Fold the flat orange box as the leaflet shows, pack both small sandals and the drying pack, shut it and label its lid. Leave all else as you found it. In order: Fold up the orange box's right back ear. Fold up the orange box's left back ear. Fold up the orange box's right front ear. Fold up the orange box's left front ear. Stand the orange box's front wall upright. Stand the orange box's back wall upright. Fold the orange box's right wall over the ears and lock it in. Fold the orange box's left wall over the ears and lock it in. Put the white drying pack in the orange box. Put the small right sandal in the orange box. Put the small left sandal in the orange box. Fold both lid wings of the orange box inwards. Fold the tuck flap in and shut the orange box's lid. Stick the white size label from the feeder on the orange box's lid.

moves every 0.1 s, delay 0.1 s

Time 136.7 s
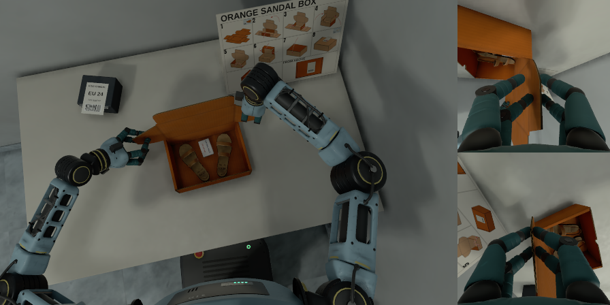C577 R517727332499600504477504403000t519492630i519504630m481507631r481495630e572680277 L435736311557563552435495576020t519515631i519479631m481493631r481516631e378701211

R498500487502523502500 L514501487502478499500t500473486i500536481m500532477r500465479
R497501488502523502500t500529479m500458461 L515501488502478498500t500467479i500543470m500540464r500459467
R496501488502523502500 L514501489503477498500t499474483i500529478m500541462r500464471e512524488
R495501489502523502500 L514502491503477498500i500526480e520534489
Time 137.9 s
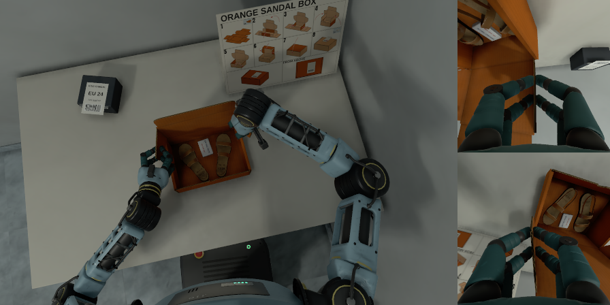C577 R511728321497599512412503453000t518492630i519504630m481507631r481495630e576686274 L448737303501555584400497503000t519507628i519495625m481495630r481507628e399725199

R491501493502522504500e496502501 L516502499503477497500
R490501494502522504500 L516502500502477497500
R491501493503521504500 L516502500503478498500
R496505489509515505500 L513507496509485500500
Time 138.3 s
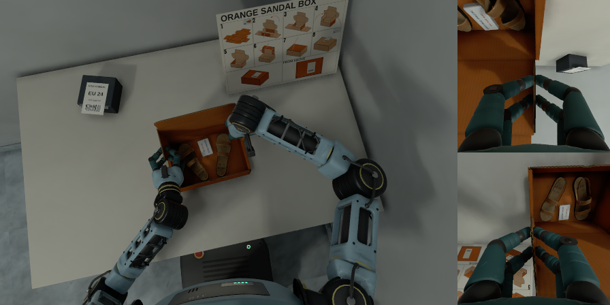C577 R508728319497599514403500476000t518492630i519504630m481507631r481495630e575688274 L452738303481552583402500478000t519507628i519495625m481495630r481507628e416733201

R501511483515507505500 L508513491516493502500t500477486i500528479
R505515479520500505500 L504518486520500505500
R506517478522496504500 L501520485521504506500
R506517481521494503500 L499520487519506507500
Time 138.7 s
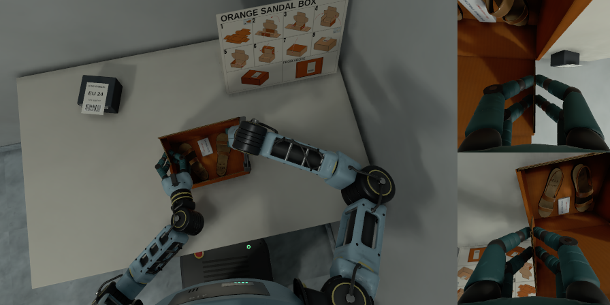C577 R508732314493594532401497487000t518492630i519504630m481507631r481495630e581691270 L455742300469535589406503466000t519507628i519495625m481495630r481507628e421735197

R506516484518493501500 L498518490517507507500
R505512489514492499500 L497514493512508507500
R504508493510493498500 L496510495508508506500
R502504496 L496506497
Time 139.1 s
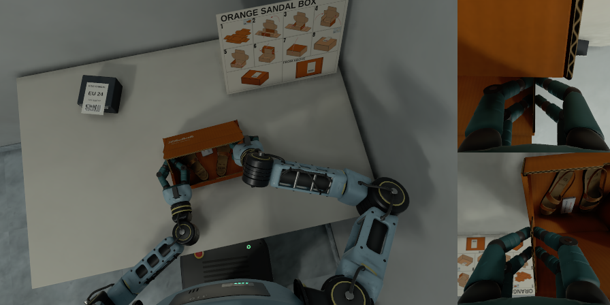C577 R510737310488586550402499480000t518492630i519504630m481507631r481495630e590694264 L455746297474516595404501474000t519507628i519495625m481495630r481507628e414733192

R500501498502498499500 Lt500478487i500528478
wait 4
R499499500
Li500529477m500540462
hold
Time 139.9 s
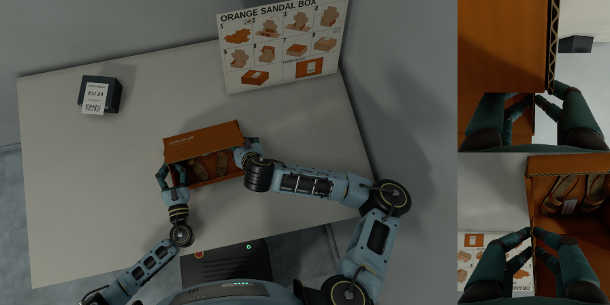C577 R511738309488584553403501476000t518492630i519504630m481507631r481495630e592695263 L454747296478511597402499478000t519507628i519495625m481495630r481507628e411731191

hold
R499498499t500516492i500477486m500474484r500524485
Rt500501500i500501500m500499500r500499500
R500498498t500498500i500502500m500502500r500498500
R500497498t500496500i500504500m500504500r500496500
R501493495t500490500i500513500m500511500r500488500
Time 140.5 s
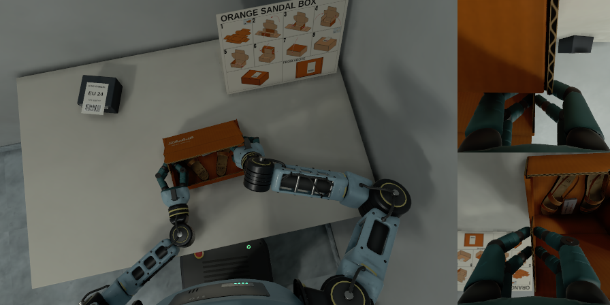C577 R511738309488584553403501476000t518490631i519507631m481509631r481492631e592695263 L454747296478511597402499478000t519507628i519495625m481495630r481507628e411731191

R502487490t500475499i500526499m500523499r500474499
R505476479t500477500i500525500m500523500r500474499
R506465470t500486500i500517500r500483500
R497457471m500508500r500493500 Lt499479488i500529476
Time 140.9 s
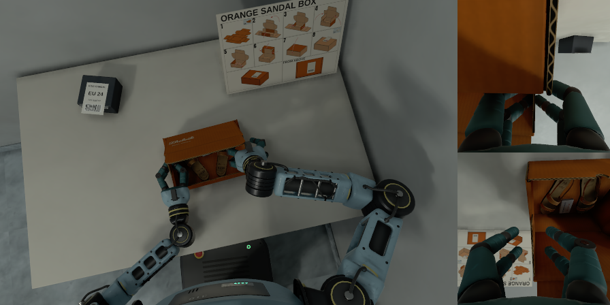C577 R511734306488584553403501476040t518470631i519526631m481526631r481473631e593693262 L454748296479511597402499478000t519507628i519495625m481495630r481507628e411731191

R487454478500498499500
R482451480498489493500
R482448478495479486500e473469527
R482446480493469480500e473450528
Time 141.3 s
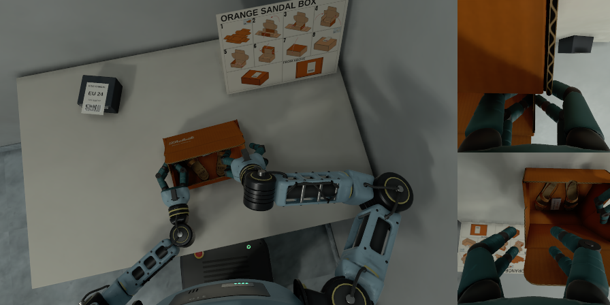C577 R508716296487585551405505469051t518466631i519533631m481534631r481466631e590689266 L454748296478512597402499478000t519507628i519495625m481495630r481507628e411731191

R480447488492463478500e473435524
R475453503491460478500e471437518 Le500501501
R471460516491459480500e466453514
R470467524490460482500e463466511
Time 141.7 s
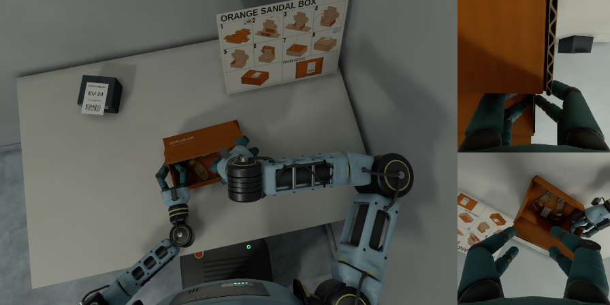C577 R500698293491592538432522430051t518466631i519533631m481534631r481466631e580670275 L454748296478512597402499478000t519507628i519495625m481495630r481507628e411732191

R470474527490460485500e462471508
R471487531490458486500e462479506
R471503535490455488500e460490505
R476524535490455490500
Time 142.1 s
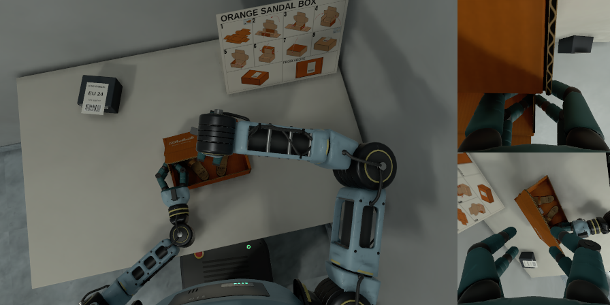C577 R490691303495598521480519404051t518466631i519533631m481534631r481466631e566658279 L454748296478512597402499478000t519508628i519495625m481495630r481507628e411731191

R483539529491459492500
R494543509494472495500
R502538490
R506534479
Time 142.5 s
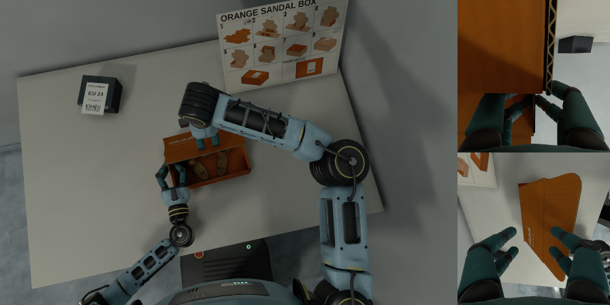C577 R484701311498600508523509403051t518466631i519533631m481534631r481466631e555662280 L454748296478512597402499478000t519508628i519495625m481495630r481507628e411732191

R507531479 Lt500479489i500529475m500540461
R505531485 L500500500
R503531491 Lm500539463
R501531496i500503500m500504500
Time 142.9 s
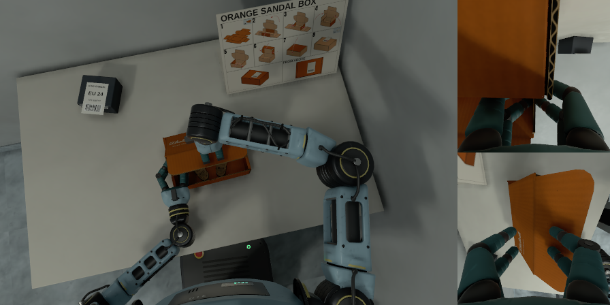C577 R486713305498600508526509404049t518466631i519532631m481531631r481466631e560668280 L454748296478511597402499478000t519508629i519495625m481495630r481507628e411732191

R500530500i500503501m500504501
R499528505i500503501m500504501
R499526507i500503501m500504501
R499518506
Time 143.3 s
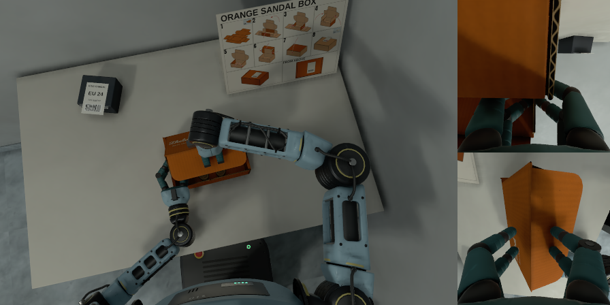C577 R486722305498600508526508404051t518466631i519533631m481533631r481466631e560672280 L454748297478511597402499478000t519508629i519495625m481495630r481507628e411732191

hold
Li500530474m500540461
hold
hold
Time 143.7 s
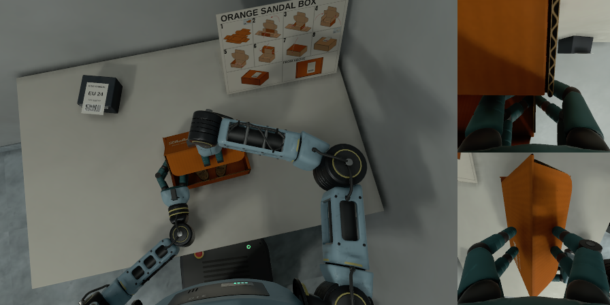C577 R485726306498600508526508404054t518466631i519536631m481536631r481466631e560674280 L454748297478512597402499478000t519508629i519495625m481495630r481507628e411732191

R500504502498500499500t500512500r500512500
R500507503496500499500
R500508503501500500500t500512500r500512500e499500500
R500507503508501503500t500500499i500492499m500492499r500503499
R500505502513500504500t500499499i500488498m500489498r500502498
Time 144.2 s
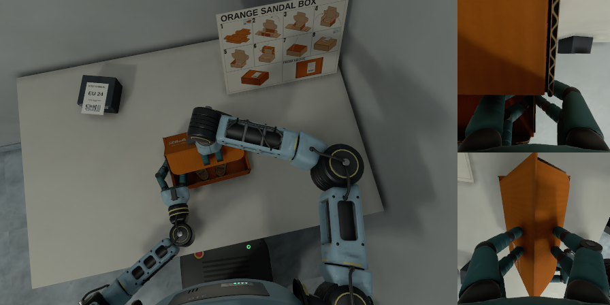C577 R485727307499600505527505404044t518477631i519537631m481537631r481476631e558675280 L454748297478512597402499478000t519508629i519495625m481495630r481507628e411732191

R500505503514500504500
R500504503513500503500i500493499m500494499r500502499
R499503504511501503500i500496500
R499502502508501502500
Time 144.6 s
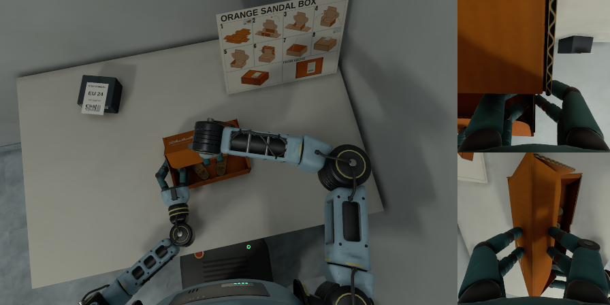C577 R485729308495598520526521406037t518476630i519529630m481529630r481477630e562674280 L454748297478512597402499478000t519508629i519495625m481495630r481507628e411732192

R500501502506501502500
hold
hold
hold
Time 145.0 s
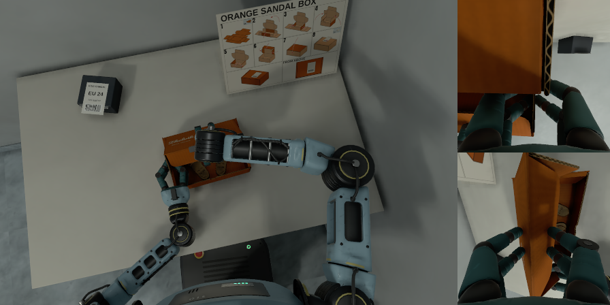C577 R485729309493596527525528407036t518476630i519528630m481529630r481478630e564674279 L454748297478512597402499478000t519507629i519495625m481495630r481507628e411732192

hold
Lt500480489i500530473
hold
Lt500485492i500523482m500532475r500473481
L500500498t500496498i500507496m500511495r500491496
L500500497t500501500i500499500m500499500r500501500
Lt500503500i500497500m500497500r500503500
L501500496t500506500i500495500m500494499r500505500
